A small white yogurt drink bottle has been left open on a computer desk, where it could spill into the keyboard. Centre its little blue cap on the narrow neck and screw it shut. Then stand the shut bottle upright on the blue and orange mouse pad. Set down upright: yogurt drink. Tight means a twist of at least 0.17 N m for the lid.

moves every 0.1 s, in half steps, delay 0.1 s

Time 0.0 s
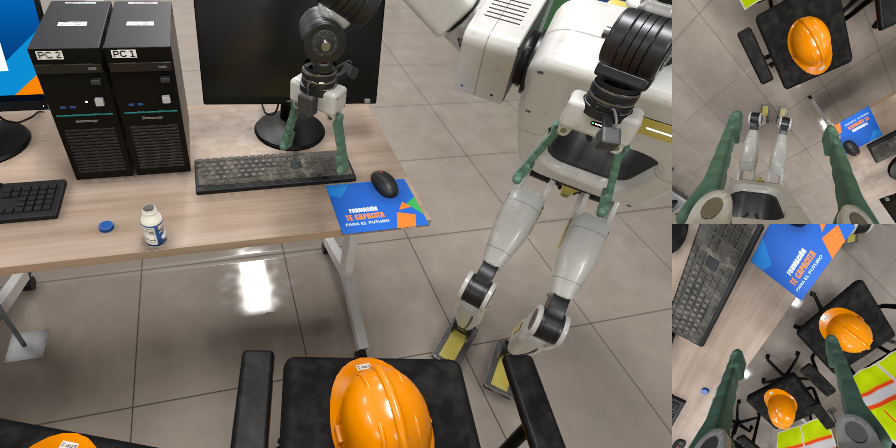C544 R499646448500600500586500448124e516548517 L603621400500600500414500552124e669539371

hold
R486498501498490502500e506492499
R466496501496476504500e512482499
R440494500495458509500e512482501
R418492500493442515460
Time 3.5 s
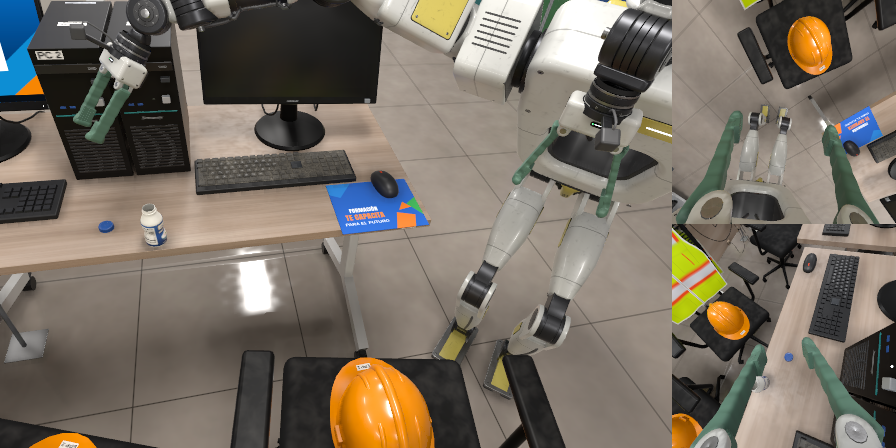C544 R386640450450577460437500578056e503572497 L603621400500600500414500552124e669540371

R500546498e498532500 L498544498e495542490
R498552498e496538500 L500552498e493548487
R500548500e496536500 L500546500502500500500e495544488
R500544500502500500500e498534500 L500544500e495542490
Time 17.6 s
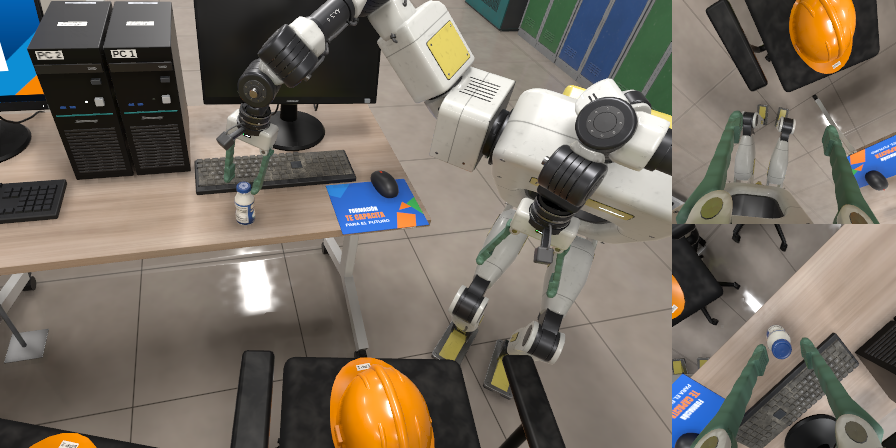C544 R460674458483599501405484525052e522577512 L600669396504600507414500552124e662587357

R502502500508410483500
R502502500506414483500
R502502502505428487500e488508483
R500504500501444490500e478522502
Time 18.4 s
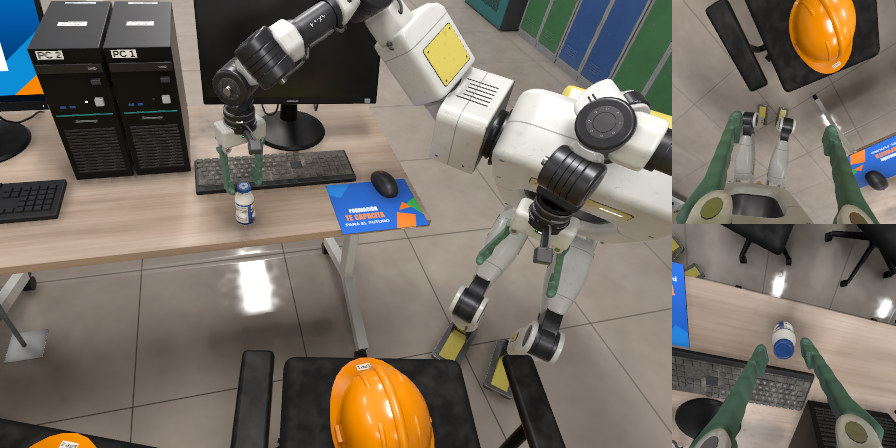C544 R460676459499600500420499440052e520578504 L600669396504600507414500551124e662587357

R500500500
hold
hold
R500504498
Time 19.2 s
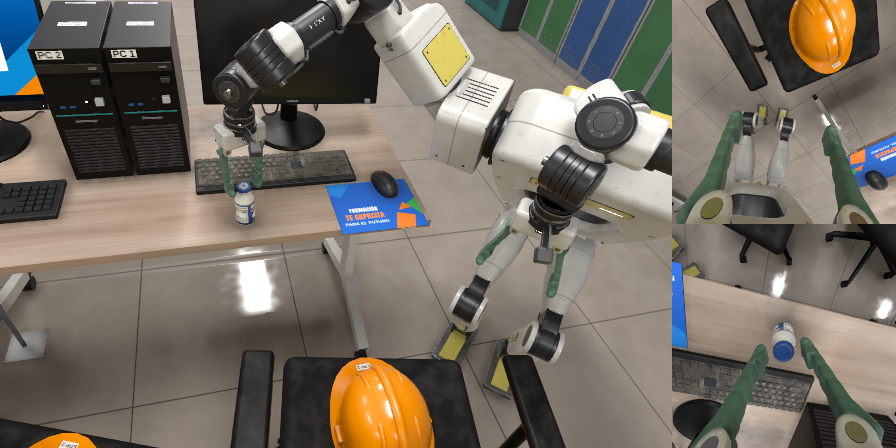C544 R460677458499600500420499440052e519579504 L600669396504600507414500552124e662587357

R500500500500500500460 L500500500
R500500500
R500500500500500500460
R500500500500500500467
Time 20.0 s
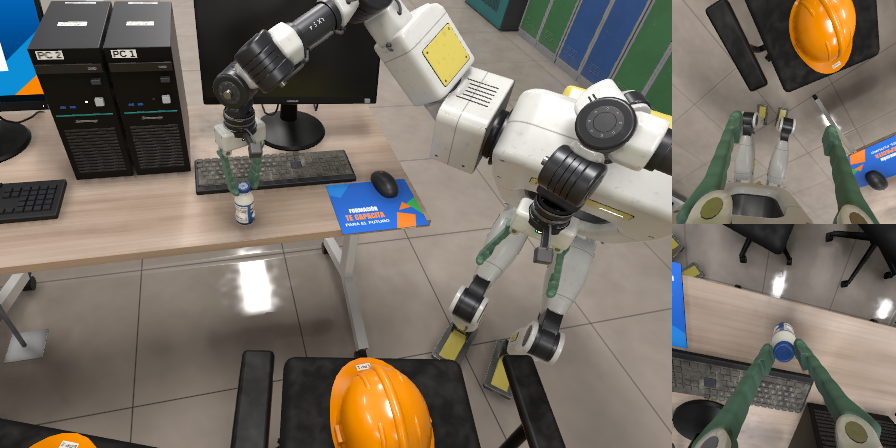C544 R460677458499600500420499440031e519579504 L600669396503600507414500551124e662587357

R518474496500496500500 L495514488500476522460e546506457
R542468494500490500500 L482522498515462529460e549542429
R565470491502484500500e520488534 L463528514532452533462
R585476487502480498500e517498547 L443528530541450532500
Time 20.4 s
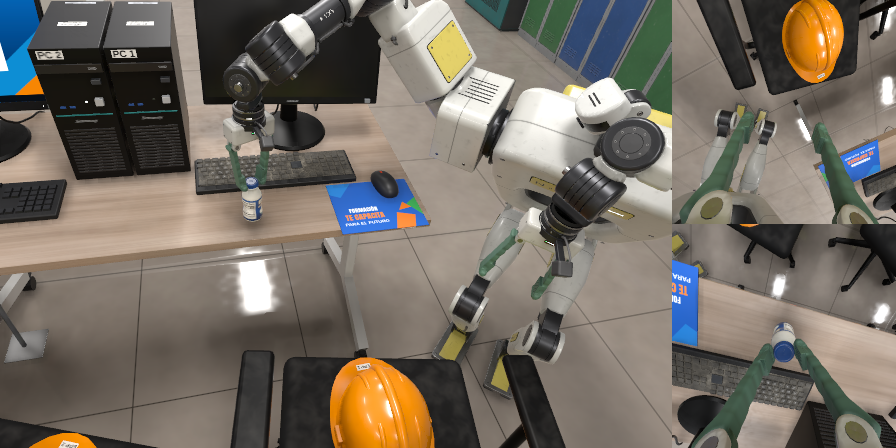C544 R467672457499600500424499436031e522576506 L597673395484598512407481530085e669591348

R595484488502478498500 L428524548545450530500
R599490488500478498500 L418522563549452525500
R601492488500480496500 L411520569553456523500
R601496488500480496500 L403518576557458522500
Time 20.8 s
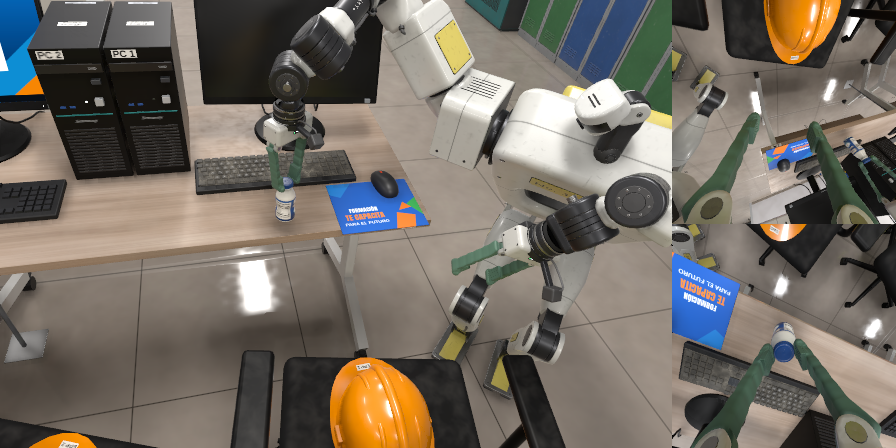C544 R488669455498600500435499424031e527574516 L581678406457584533409460485069e672612335

R599500486500480498500 L400516581558460520500
R601502486500482498500e494514525 L400512585560464518500e461632508
R599502488502486496500e488518519 L400510585560468516500
R587504489500488496500 L398510585564472514500
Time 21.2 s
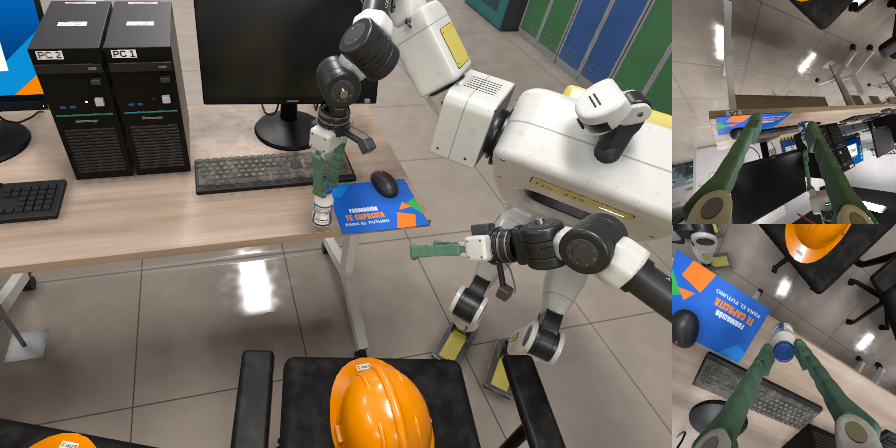C544 R510669452498600500446499416031e530574522 L559681424436559549425466443068e664639334

R575504490500492496500 L404508580566476511500
R557504492500496496500 L420502564557482510500
R542504494 L441500548545488509500
R526502495500498498500 L461500530531492507500
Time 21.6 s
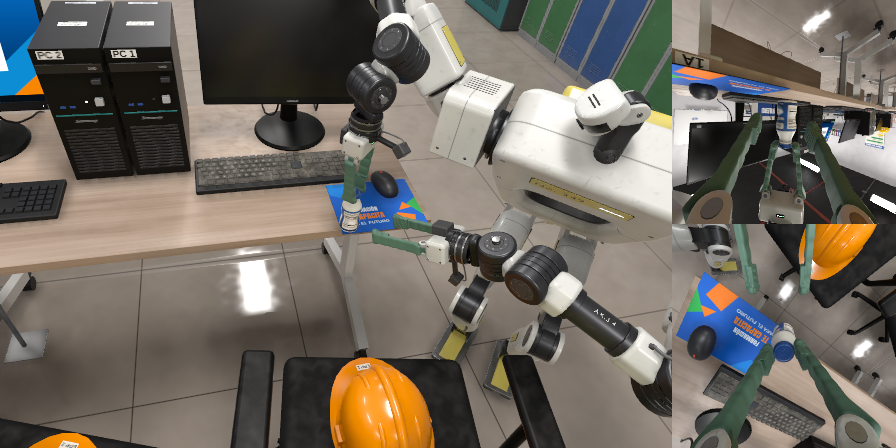C544 R524670450499600500451499413031e530574523 L540682440425531558437492423068e655670344

R514500497 L478500518519494506500
R508500499
L498500502502500502500
hold
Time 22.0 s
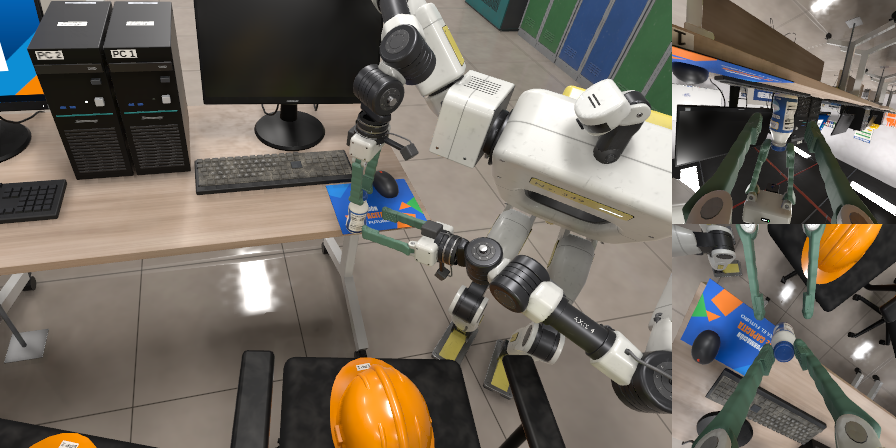C544 R527670450500600500452500413031e531574523 L536682443422521559440500420068e655681349

hold
L487502511
L474506521
L467510528
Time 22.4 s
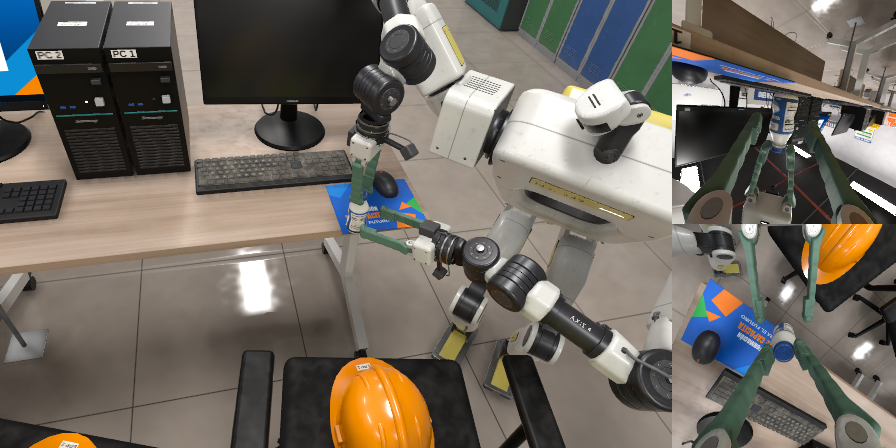C544 R527670450500600500452500413031e531574523 L534683444422521559439500421068e654681350

L465510528
L466510526
L470508523
L478506518
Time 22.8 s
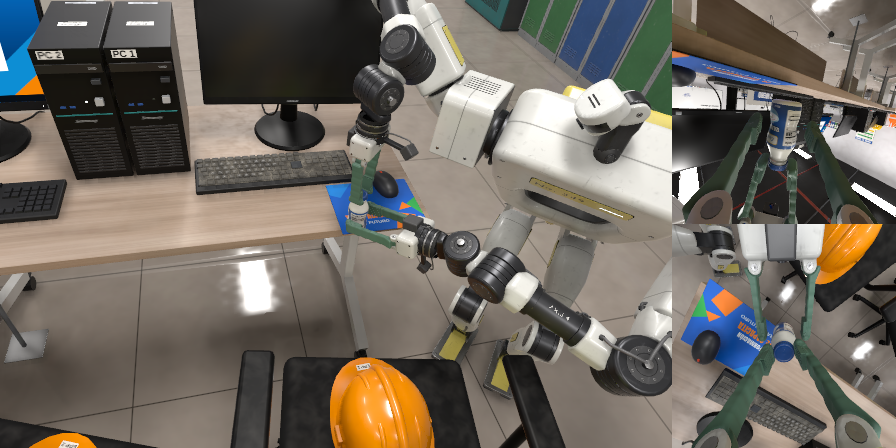C544 R527670450500600500452500413031e531574523 L527685450422521559439500421068e647681357

L485504512
hold
hold
L500500500500500500460
L500500500502500500460
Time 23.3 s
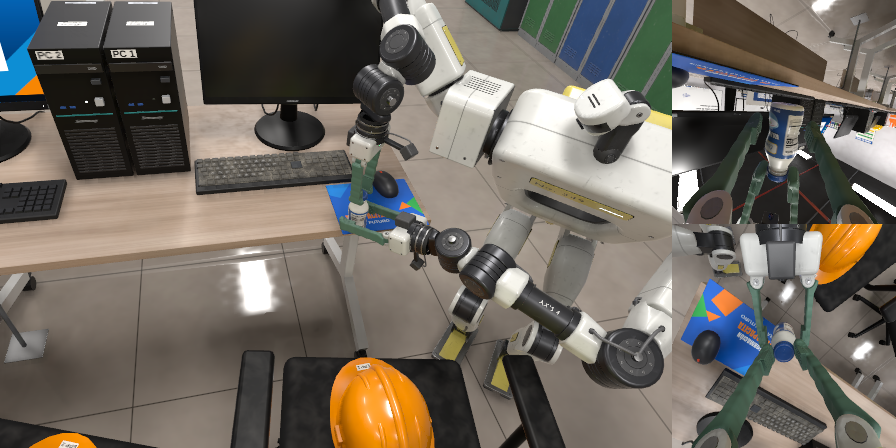C544 R527670450500600500452500413031e531574523 L524686452422521559439500420068e644681360

L500500500500500500460
L500500500500500500460
L500498500500500500460
L500500500500500500463
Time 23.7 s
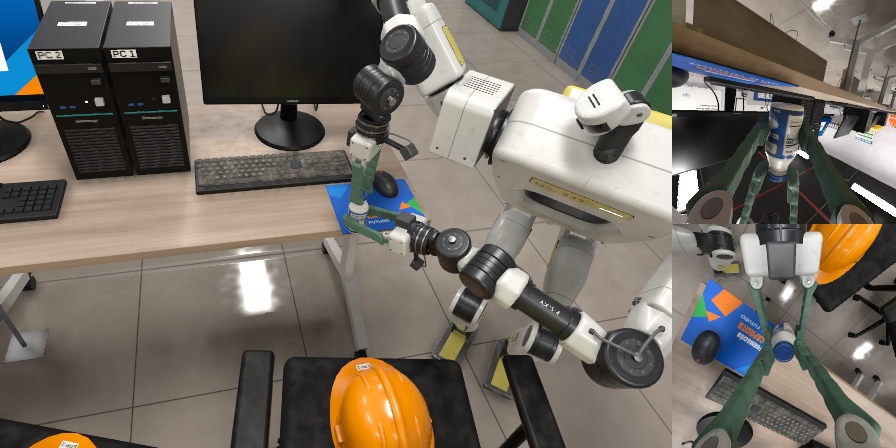C544 R527670450500600500452500413031e531574523 L524686452422521559439500421037e644681360

hold
hold
hold
hold
R500500500500524500500
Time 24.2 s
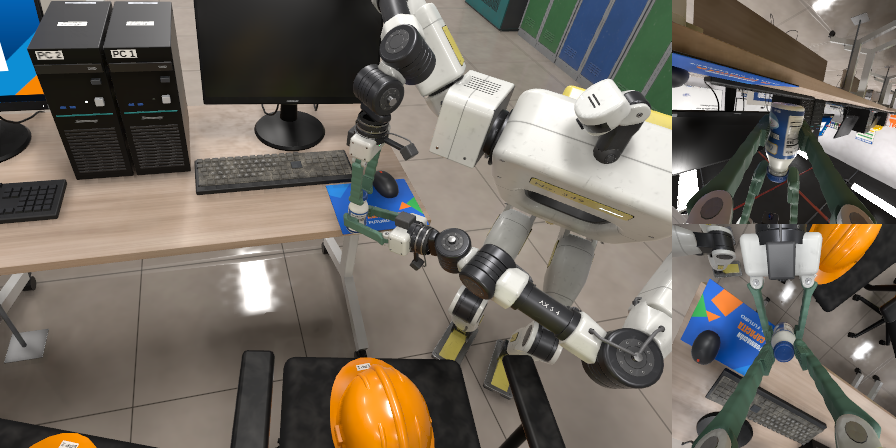C544 R527670450500600500452500413031e531574523 L524686452422521559439500421036e644681360

R500500500500550500500
R500500500500570500500e484512500
R500500500500584500500
R500500500500590500500
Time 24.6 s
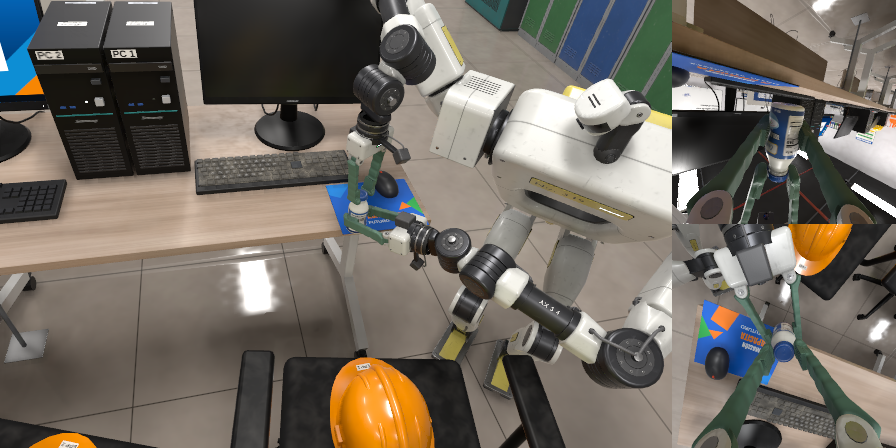C544 R527670450499600500426500433031e529575523 L524686452422521559439500421036e644681360

R500500500500592500500
R500500500500592500500
R500500500498592500500
R500500500498590500500
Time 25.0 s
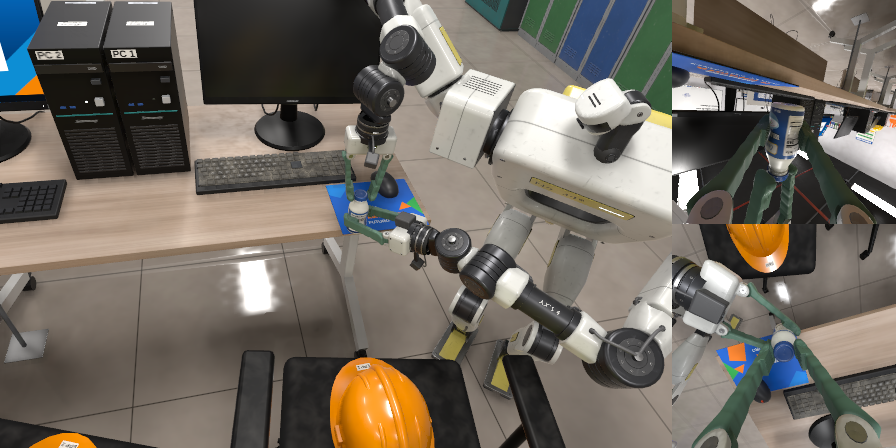C544 R527670450500600501400500497031e528576523 L524686452422521559439500421036e644681360

R500500500498590500500
R500500500498592500500
R500500500498592500500
R500500500498592500500
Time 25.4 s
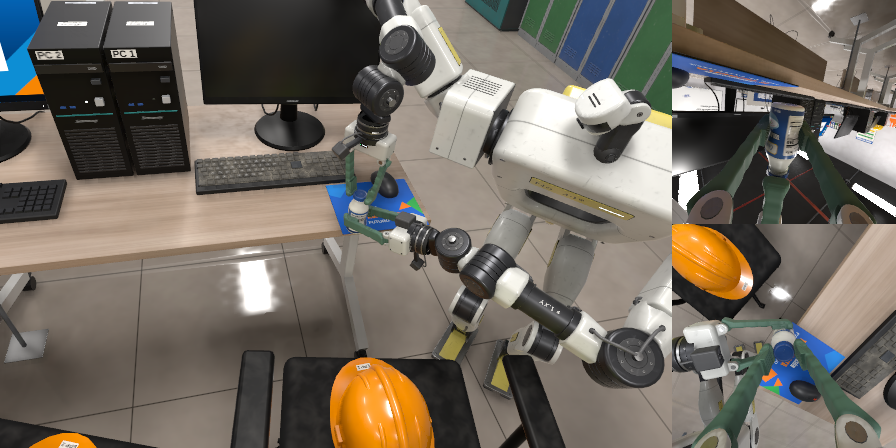C544 R527670450500600500421500562031e527576523 L524686452422521559439499421036e644681360

R502500498498592500500
R502500498498592500500
R500500500498592500500
R500500500498592500500
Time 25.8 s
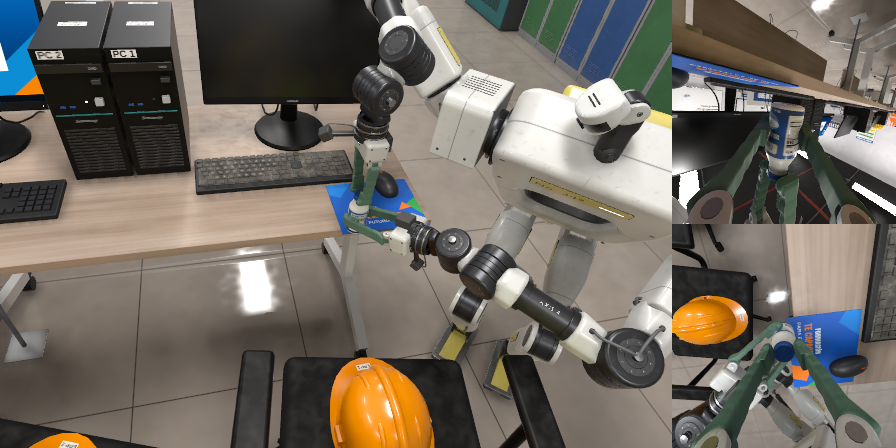C544 R527670450500600500480499598031e527577523 L524686452422521559439499421036e644681360

R500500500498590500500
R500500498498590502500
R500500498498592502500 L500500500
R500500500498592500500
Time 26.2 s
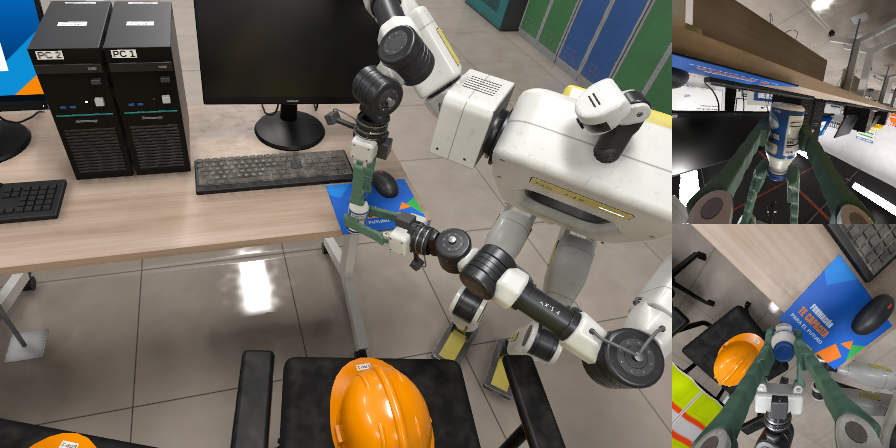C544 R527670450500600500547500588031e526577523 L524686452422521559439499421036e645681360

R500500500498588500500
R500500500498580502500
R500498498498570502500
R500498498498558502500
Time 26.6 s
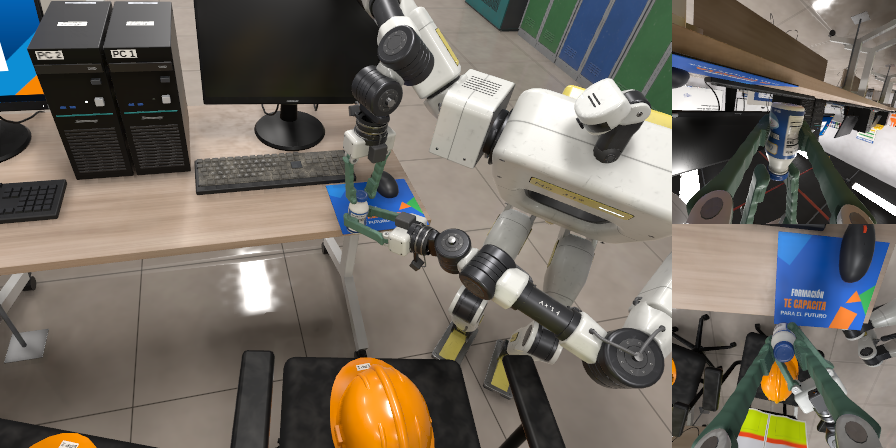C544 R527671450500600500591500541031e526578523 L524686452423521560439499421036e645681360

R498500500498550502500
R498500500498542502500
R498498500500534502500
R500500500498490500500 L500500500500500500500
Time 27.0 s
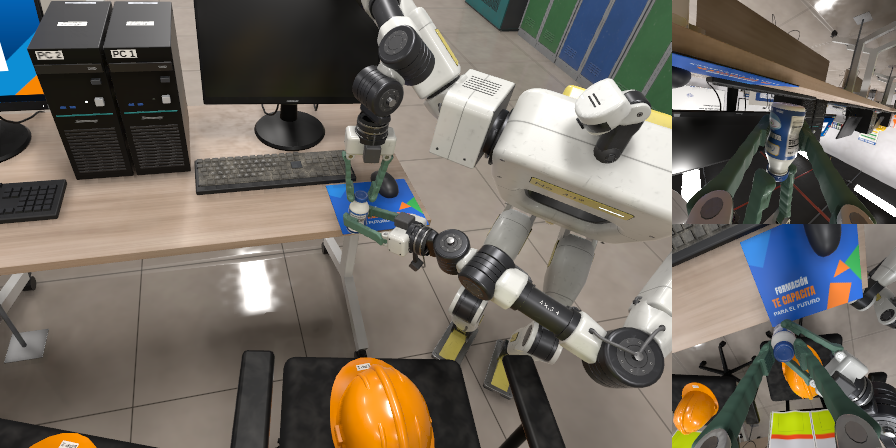C544 R527671450500600499600500505031e525579524 L524686453424521561438500422035e644680360

hold
R498500502500490502500
hold
R500500500
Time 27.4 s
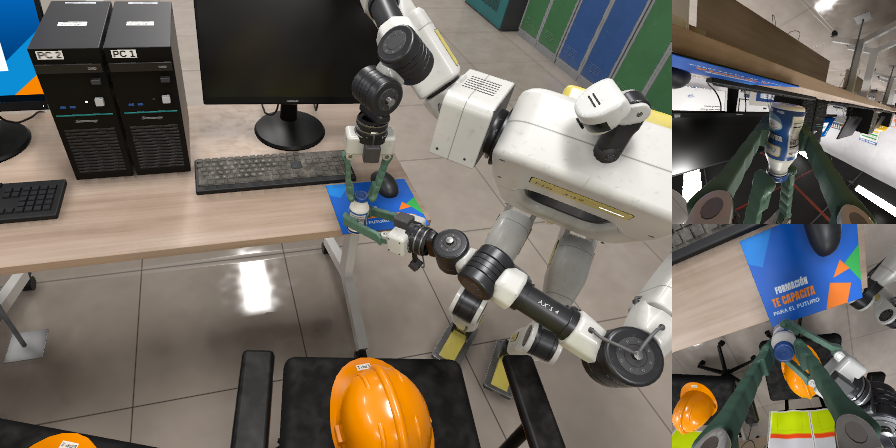C544 R528671450501600499600499509031e525579524 L524686453424521561438499422034e644680360

R500500500502500502527
hold
R500490498
R500466498
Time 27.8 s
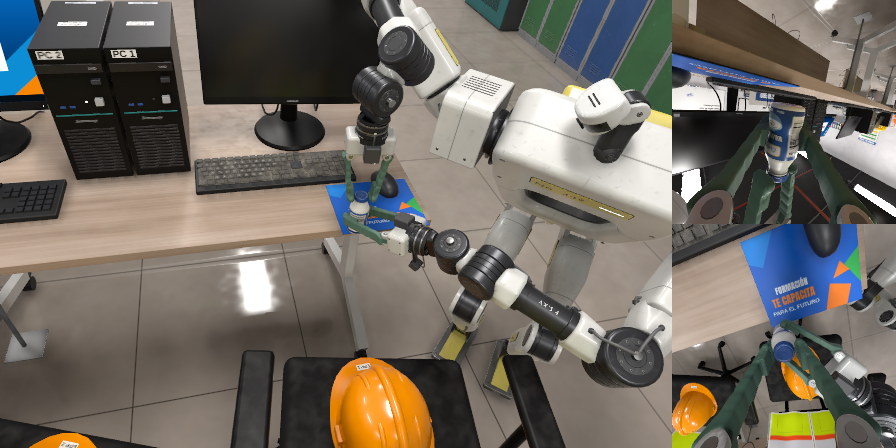C544 R528671449500600500600500509039e525578523 L524686453424521561438500422034e644680360

R500456496
R500474496 Le503516508
R500494500 Le506530516
Le504532518
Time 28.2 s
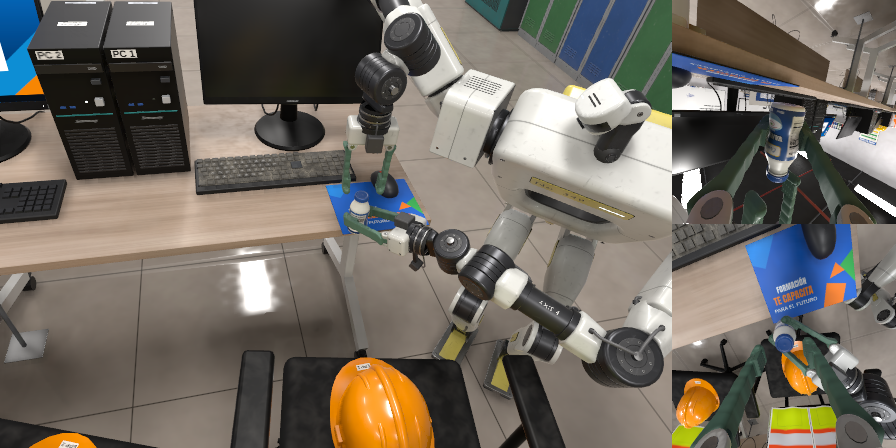C544 R528664449500600500600500509058e529575523 L524686452424521561438500422034e644682361

R499488494 L501500508
R498460480 L504500524e498516516
R497448468 L510500543
R496458464 L512500563
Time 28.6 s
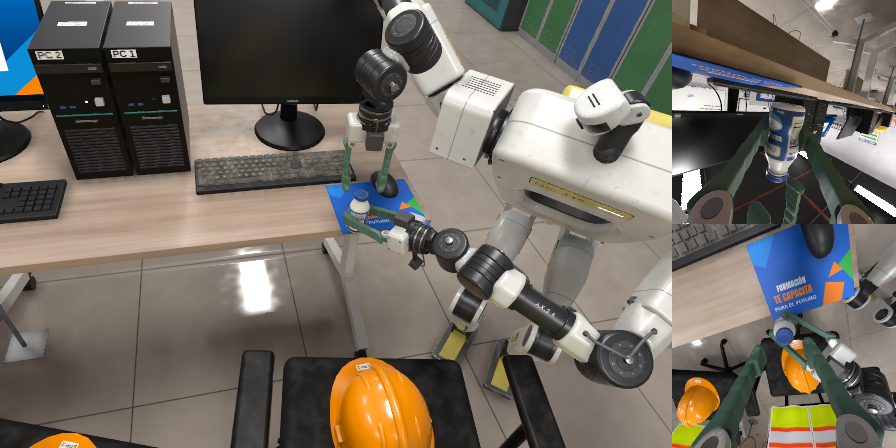C544 R527660447500600500600500509058e531573522 L524686455424521561437500422034e644687365

R495474468 L513502571
R496486478 L511502565e491530547
R499494486 L509506549e497536547
R499498494 L507518527
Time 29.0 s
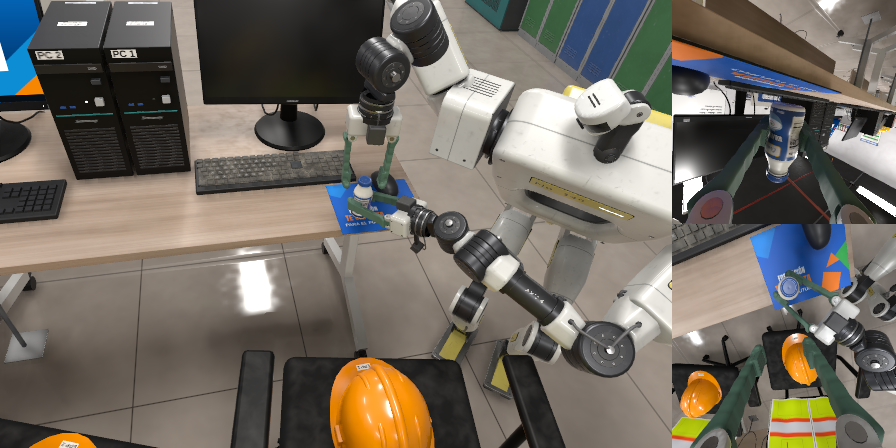C544 R526653440500600500600500509058e534568515 L527686469424521561438500422034e642691373

L503524512
L500524504
L500516500
L500512500e501498494
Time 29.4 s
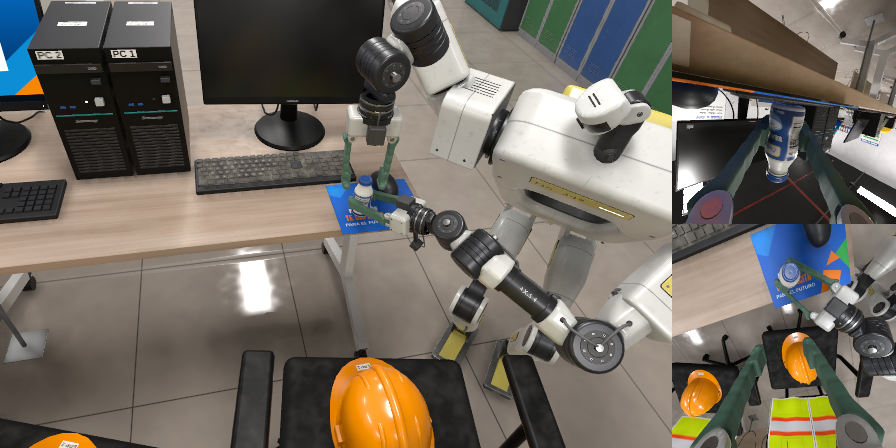C544 R526653440500600500600500509058e534568514 L528691473424521561438500422034e642695377

L500508500e499492492
L500504500e500496496
L500502500e500500498
hold
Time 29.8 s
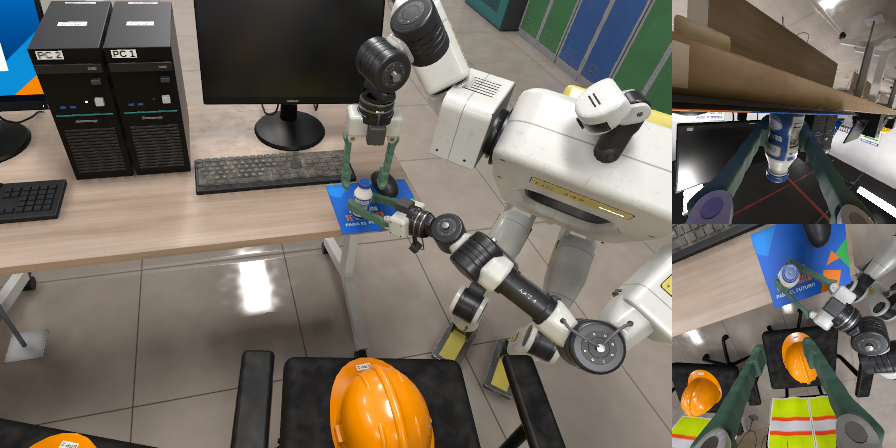C544 R526653440500600500600500509058e534568514 L528692473424521561438500422034e643695376

hold
hold
L500502500500500500533
hold
hold
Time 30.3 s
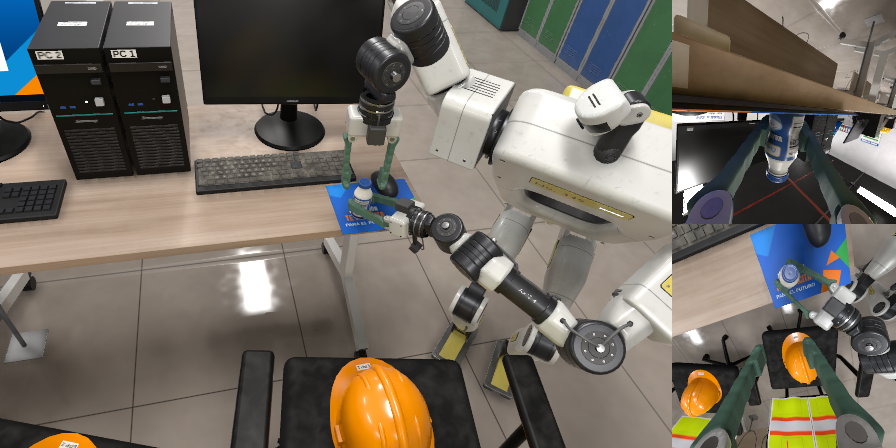C544 R526653440500600500600500509058e534568514 L528692473424521561438500422035e642695376

L500500500
hold
hold
L506498495
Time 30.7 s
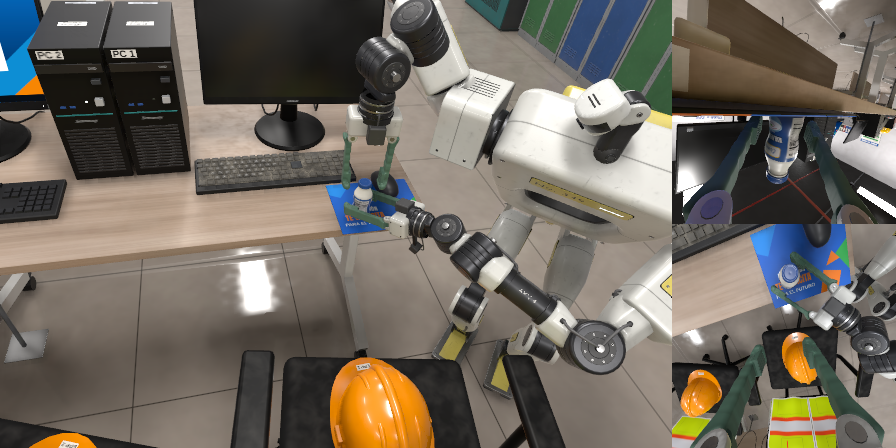C544 R526653440500600500600500509058e534568514 L528693473424521561438500422067e643695376

L517494486
L532488475
L546482461
L556474456
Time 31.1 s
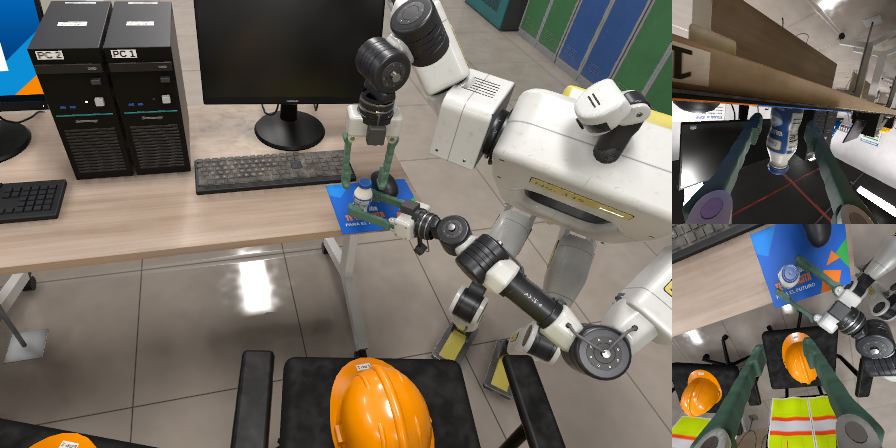C544 R526653440500600500600500509058e534568514 L531692470423521561438500422067e645696372

L558470456
L550468459
L541472468
L530478477
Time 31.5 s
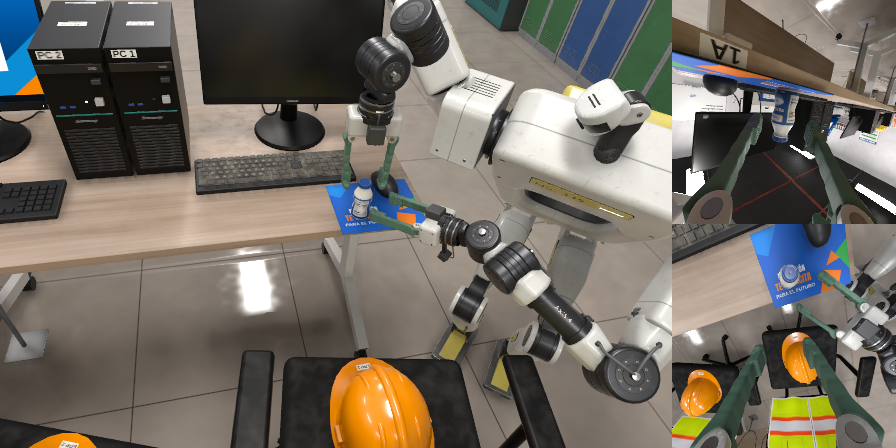C544 R526653440500600500600500509058e534568515 L543685460423521561438500422067e653695361

L519484486
L509490493
hold
hold
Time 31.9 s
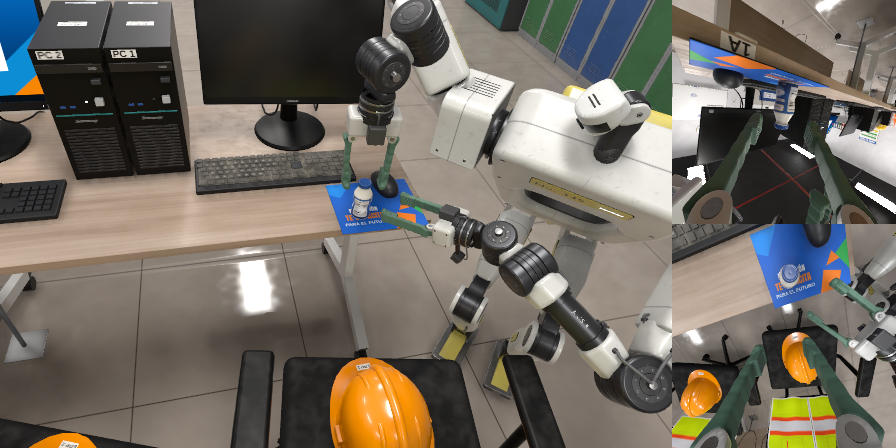C544 R526653440500600500600500509058e534568514 L548682457423521561438500422067e656693357

L500500500
hold
hold
hold
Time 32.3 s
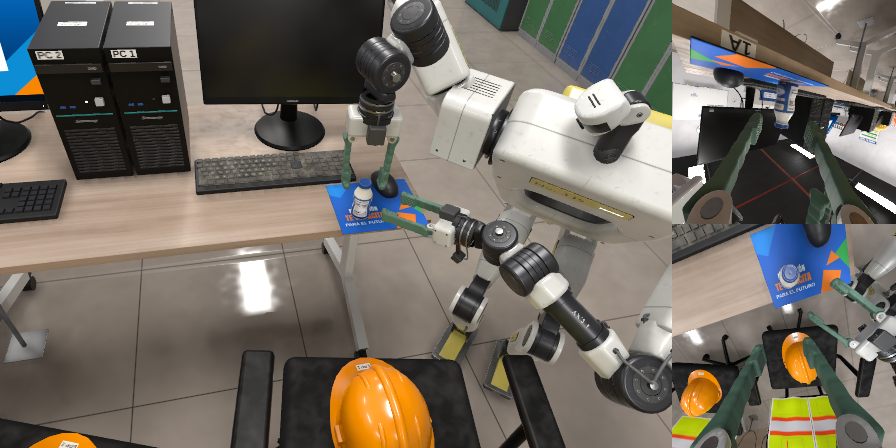C544 R526653440500600500600500509058e534568514 L548681457424521561438500422067e656693357

hold
hold
hold
hold
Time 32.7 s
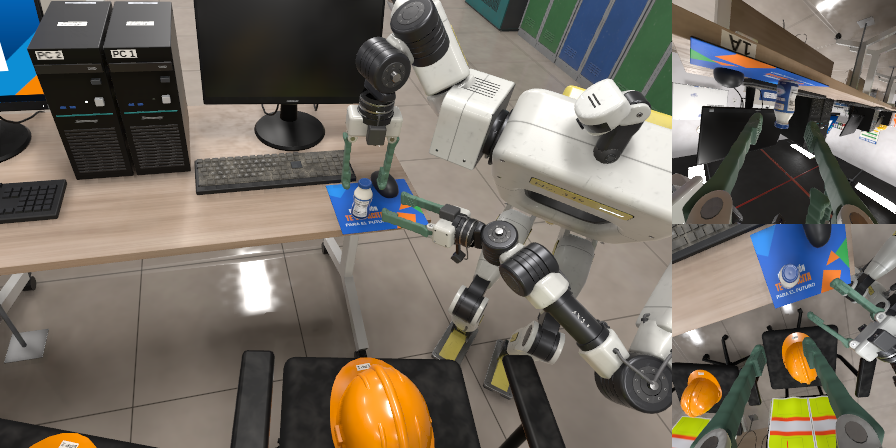C544 R526653440500600500600500509058e534568514 L548681457424521561438500422067e656693357

done
